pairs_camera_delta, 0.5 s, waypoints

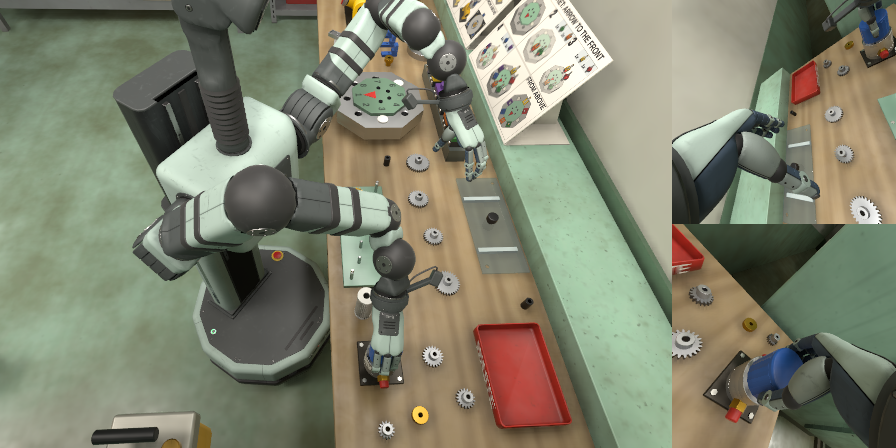R 97 237 746, -4 56 83, -6 83 -56, 53, tips 12 6 105, 18 71 106, 3 73 105, -10 73 102. L 246 -130 824, -4 57 82, -61 -67 43, 81, tips 13 10 103, 18 -89 104, 3 -89 105, -11 -90 102. Base. Camera 845, 4 -56 -83

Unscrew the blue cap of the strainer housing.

R: position x=+1 y=+1 z=+0 rotation rx=+1.8 ry=-25.5 rz=-37.2 grip=-16 thumb thumb_x=+3 thumb_y=+30 thumb_z=-6 index index_x=-1 index_y=-15 index_z=-2 middle middle_x=+0 middle_y=-9 middle_z=-1 ring ring_x=+0 ring_y=-5 ring_z=+0 | L: position x=+0 y=+1 z=+0 rotation rx=+0.0 ry=+0.0 rz=+0.0 | base forward=+0 left=+0 turn_left=+0.0
